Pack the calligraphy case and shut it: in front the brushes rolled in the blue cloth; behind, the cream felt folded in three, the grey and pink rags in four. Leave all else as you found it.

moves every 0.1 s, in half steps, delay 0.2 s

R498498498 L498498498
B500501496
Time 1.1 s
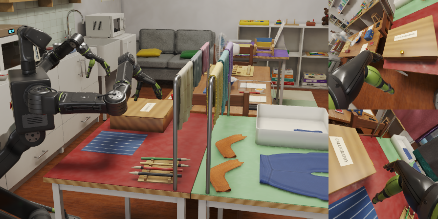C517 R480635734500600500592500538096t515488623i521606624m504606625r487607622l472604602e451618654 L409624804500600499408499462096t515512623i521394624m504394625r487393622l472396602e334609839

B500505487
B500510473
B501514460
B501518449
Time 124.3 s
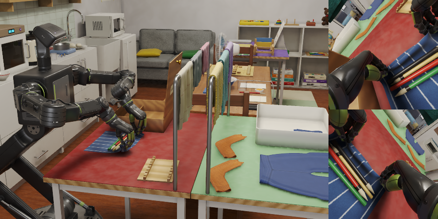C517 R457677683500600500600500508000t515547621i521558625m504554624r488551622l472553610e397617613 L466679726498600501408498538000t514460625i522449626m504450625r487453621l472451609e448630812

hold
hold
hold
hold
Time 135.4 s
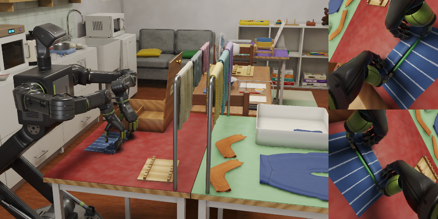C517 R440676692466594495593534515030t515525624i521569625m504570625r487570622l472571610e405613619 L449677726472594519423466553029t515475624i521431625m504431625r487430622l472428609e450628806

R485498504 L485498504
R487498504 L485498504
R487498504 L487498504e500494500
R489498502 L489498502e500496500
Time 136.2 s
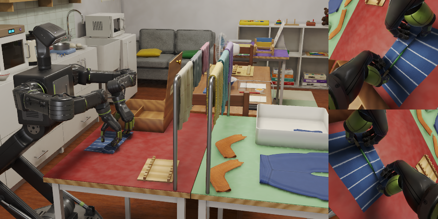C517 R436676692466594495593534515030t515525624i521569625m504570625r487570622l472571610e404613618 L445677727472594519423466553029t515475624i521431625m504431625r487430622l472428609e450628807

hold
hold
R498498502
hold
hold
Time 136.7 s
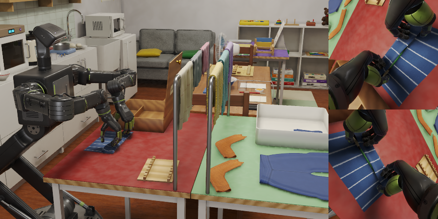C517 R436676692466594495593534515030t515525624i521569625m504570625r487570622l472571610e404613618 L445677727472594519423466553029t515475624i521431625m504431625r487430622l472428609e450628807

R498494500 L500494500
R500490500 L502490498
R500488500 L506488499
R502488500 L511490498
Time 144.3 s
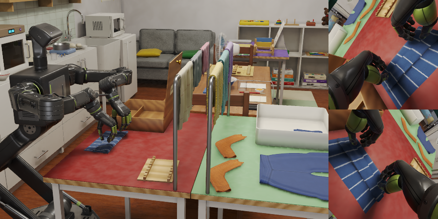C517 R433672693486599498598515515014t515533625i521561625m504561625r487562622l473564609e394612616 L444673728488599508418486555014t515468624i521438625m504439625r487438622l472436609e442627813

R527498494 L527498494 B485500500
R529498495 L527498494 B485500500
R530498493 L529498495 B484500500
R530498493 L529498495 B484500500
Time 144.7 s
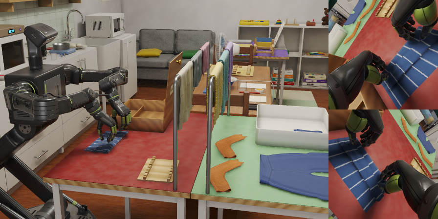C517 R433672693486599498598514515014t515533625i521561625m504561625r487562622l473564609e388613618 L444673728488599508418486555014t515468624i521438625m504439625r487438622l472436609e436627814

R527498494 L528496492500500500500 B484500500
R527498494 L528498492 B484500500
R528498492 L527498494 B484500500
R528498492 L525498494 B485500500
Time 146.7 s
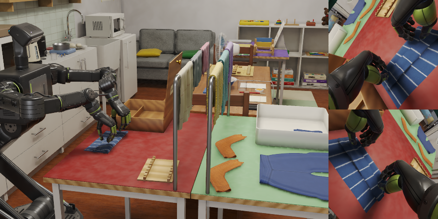C517 R433672693486599498598514514014t515533625i521561625m504561625r487562622l473564609e374614625 L443673728488599507417486555014t515468624i521438625m504439625r487438622l472436609e420627814

R495500493503512496500 L503500509496488497500
R495502493503512496500 L503502509494488497500
R497502493503514494500 L505502509494486497500
R495504493503514494500 L503506509494486497500
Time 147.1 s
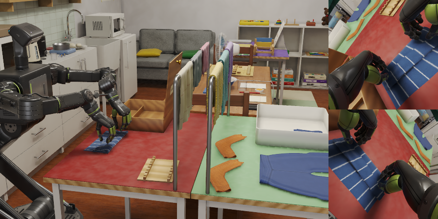C517 R432673691489599501599511506014t515533625i521561625m504561625r487562622l473564609e373614623 L444674729490599503413489548014t515468624i521438625m504439625r487438622l472436609e420628816

R495506495505514495500 L501508506494486497500
R497508495505514495500 L501508506494486497500
R497510495503514494500 L501510504494486497500
R496510497503512496500 L499512504496488497500
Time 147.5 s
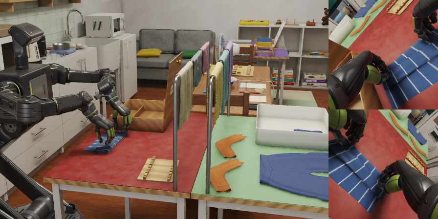C517 R432674690493600506600507496014t515533625i521561625m504561625r487562622l473564609e371616622 L445675730491600498408493539014t515468624i521438625m504439625r487438622l472436609e419630817

R498510500502510498500 L498510502496490497500
R498510500 L498510502
R498510502 L498512502
R498506502
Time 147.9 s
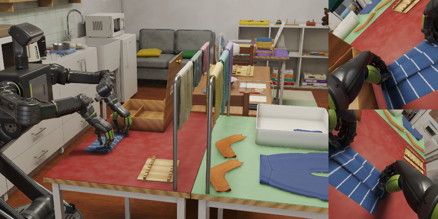C517 R432677690495600508599506489014t515533625i521561625m504561625r487562622l473564609e371618622 L445679731493600495405495532014t515468624i521438625m504439625r487438622l472436609e418632818

L500500500
hold
hold
Lm500499501
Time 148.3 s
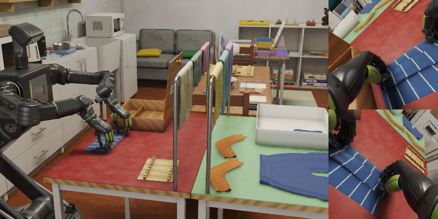C517 R432678690495600508599505489014t515533625i521561625m504561625r487562622l473564609e371619622 L445679731493600495405495532014t515468624i521438625m504439625r487438622l472436609e418633818

hold
Lm500498501
hold
hold
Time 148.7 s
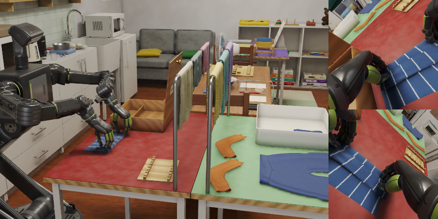C517 R432678690495600508599506489014t515533625i521561625m504561625r487562622l473564609e371619622 L445679731493600495405495532014t515468624i521438625m504440625r487438622l472436609e418633818

hold
Lm500498501
hold
Lm500497501
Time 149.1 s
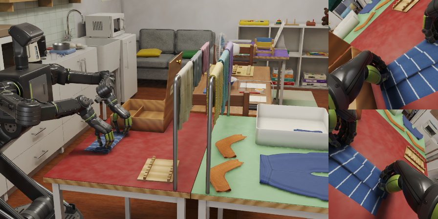C517 R432678690495600508599506489014t515533625i521561625m504561625r487562622l473564609e371619622 L445679731493600495405495532014t515468624i521438625m504439625r487438622l472436609e418633818

hold
hold
Lm499498502
hold
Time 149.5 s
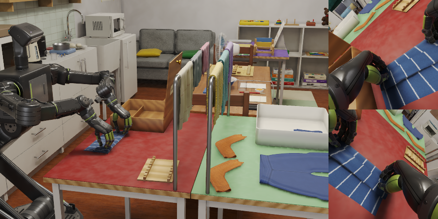C517 R432678690495600508599506489014t515533625i521561625m504561625r487562622l473564609e371619622 L445679731493600495405495532014t515468624i521438625m504438625r487438622l472436609e418633818

hold
Lm500498501
hold
hold
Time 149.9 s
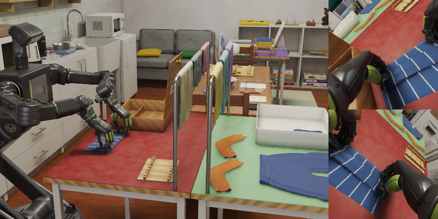C517 R432678690495600508599506489014t515533625i521561625m504561625r487562622l473564609e371619622 L445679731493600495405495532014t515468624i521438625m504439626r487438622l472436609e418633818

hold
hold
hold
hold
hold
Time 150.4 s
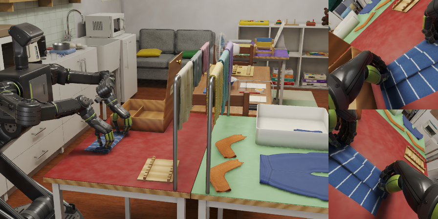C517 R432678690495600508599506489014t515533625i521561625m504561625r487562622l473564609e371619622 L445679731493600495405495532014t515468624i521438625m504439625r487438622l472436609e418633818

Lm500497501
hold
hold
hold
hold
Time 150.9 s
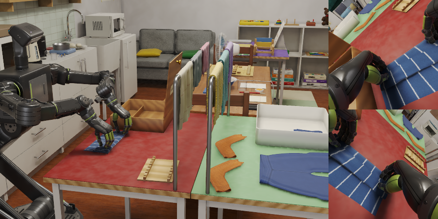C517 R432678690495600508599506489014t515533625i521561625m504561625r487562622l473564609e371619622 L445679731493600495405495532014t515468624i521438625m504438625r487438622l472436609e418633818

R500500500 L498502500500500502500
R502502500498500498500t500498500i500502500m500502500r500502500l500502500 Lt500502500i500498500m501496501r500498500l500498500
R498502502 L496502501
R494500501500500498500t500496499i500504500m500505500r500504500l500503500 L494502501500500500500t500504500i500497500m500493501r500497500l500497500
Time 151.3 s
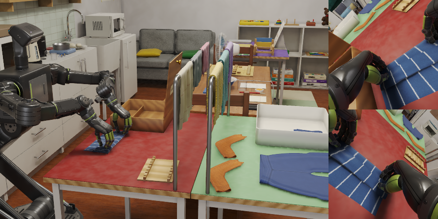C517 R432678690496600508599505489014t515533625i521561625m504561625r487562622l473564609e371619622 L445679731493600495405495532014t515468624i521438625m504438625r487438622l472436609e418633818

R494500501499502494500t500497500 L493502503m500493501
R494500501499502492500t500496500i500505500m500506501r500504500l500504500 L493502503500500498500t500504500i500496500m500491501r500496500l500496500
R491500503500500490500m500506501l500503500 L493504503499500494500i500496500r500497500
R492502501498500489500t500496500i500504500m499507501r500503500l500504500 L491504503497498491500t500504500i500495500m500492501r500496500l500496500
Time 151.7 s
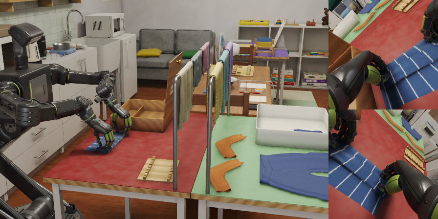C517 R431678690499600507599502488021t515529624i521565625m504565625r487566622l473567609e371620622 L445679731493600495405495532022t515471624i521435625m504434625r487435622l472433609e418633818

R492502501498500488500i500502500m499506501r500502500 L491504503495498491500i500496500m499494501
R492504501498500488500t500496500i500503500m500507501r500504500l500504500 L491504505495500491500t500504500i500495500m499494501r500496500l500496500
R490504500498502486500r500503500 L491504505496500489500i500498500
R489504502499502484500t500496500i500503500m500505500r500504500l500504500 L491504503496498485500t500505501i500497500m500499500r500496500l500496500
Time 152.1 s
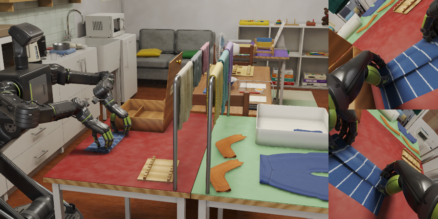C517 R430679690508600506599493488031t515525624i521570625m504572625r487569622l473572609e369622620 L444679731500600492405502532033t515475624i521429625m504426626r487430622l472428609e417635820

R491504503498500488500 L491504503496498485500m500502500
R494502501499500494500t500496500i500504500m500504500r500504500l500503500 L491504503496498485500t500507501i500496500m500501500r500497500l500497500
R494500501m500502500 L493502503495500491500t500506500i500498500r500498500
R494500501t500496500i500504500m500503500r500504500l500504500 L495500503t500508500i500498500m500498500r500496500l500496500e497498504
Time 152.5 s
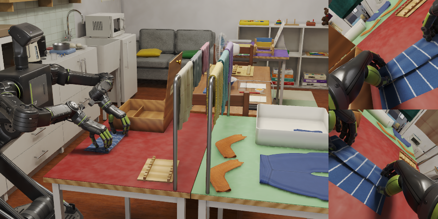C517 R429680690518598504598483488039t515521624i521573625m504577625r487574622l473576609e368624620 L442680731510599490406512531039t515479625i521426625m504425626r487426622l472424609e416637821

R494500501500500502500r500502500 L493500503500500500500t500506499m500498499r500497500e500496500
R494500501501500504500t500496500i500504500m500503500r500503500l500504500 Lt500507499i500497500m500496499r500496500l500496500e502494500
Rt500496500 L494498501502500502500
R496498501500500502500 L496498501t500505500
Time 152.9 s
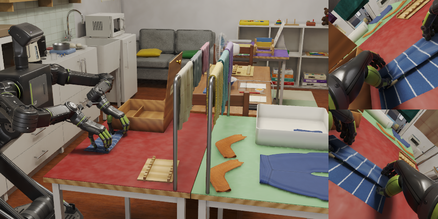C517 R428680690517598505598484488048t515517624i521578625m504581625r487578622l473580609e368624620 L441681732512599488406515530048t515486624i521423625m504423625r487422622l472420609e416637822

R496498501500500502500m500499500
Rm500498500 Lt500501500
L498498502t500499500
Rm500498500
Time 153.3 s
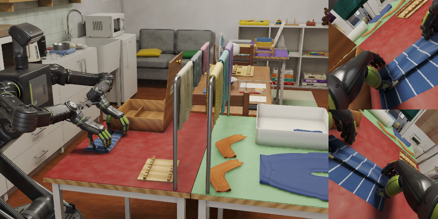C517 R428680690516599505598485488052t515514624i521580625m504582625r487579622l473582609e368624620 L441681732511599489406514530054t515490624i521421625m504421625r487420622l472418609e416636822

Rm500498500 Lt500498501
Lt500498501
Rm500499501 Lt500498501
Lt500498500
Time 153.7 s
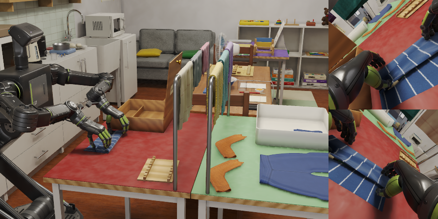C517 R427680690516599505598485488050t515514624i521580625m504580625r487579622l473582609e368624620 L441681732511599489406514531053t515488624i521421625m504420625r487420622l472418609e416636822

Lt500498500
hold
Lt499498500
hold
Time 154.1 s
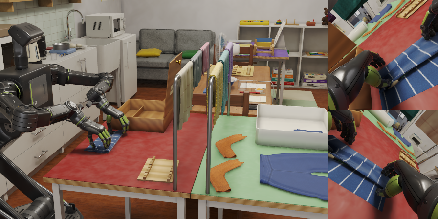C517 R427679690516599505598485488050t515514624i521580625m504578625r487579622l473582609e368624620 L441681732511599489406514531051t516486625i521421625m504420625r487420622l472418609e416636822

Lt499499499
Rm501501500
hold
Rm500502500 Lt500501500
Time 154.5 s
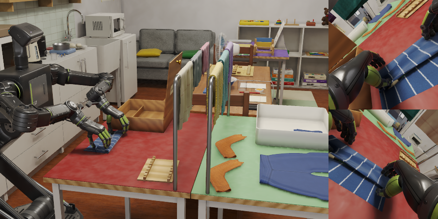C517 R428680690516599505598485488050t515514624i521580625m504578625r487579622l473582609e368624620 L441681732511599489406514530049t515485624i521421625m504420625r487420622l472418609e416636822

hold
hold
Rm500501501
hold
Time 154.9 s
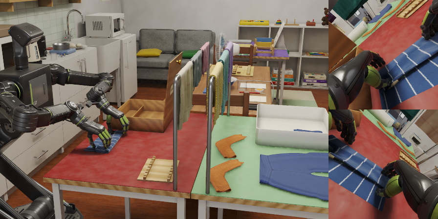C517 R427680690516599505598485488050t515514624i521580625m504580625r487579622l473582609e368624620 L441681732511599489406514530050t515485624i521421625m504420625r487420622l472418609e416636822

hold
hold
hold
hold
